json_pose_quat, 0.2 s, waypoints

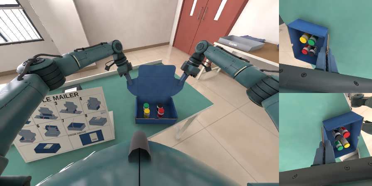R 564 -250 185, -17 33 -93, -98 1 18, 3. L 568 55 186, -17 -33 -93, 99 -2 -17, 2. Base. Head 0 46. Camera 110 0 565, 70 0 -72, 0 -100 0
{"right": {"position": [0.564, -0.250, 0.185], "rotation": [0.056, -0.680, 0.708, 0.182], "gripper": 0.003}, "left": {"position": [0.568, 0.055, 0.186], "rotation": [0.056, 0.691, 0.699, -0.178], "gripper": 0.002}, "base": [0.000, 0.000, 0.000], "head": [0.000, 0.801]}

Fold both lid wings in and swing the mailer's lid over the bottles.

{"right": {"position": [0.562, -0.250, 0.187], "rotation": [0.057, -0.664, 0.724, 0.177], "gripper": 0.000}, "left": {"position": [0.565, 0.055, 0.187], "rotation": [0.056, 0.675, 0.715, -0.172], "gripper": 0.000}}
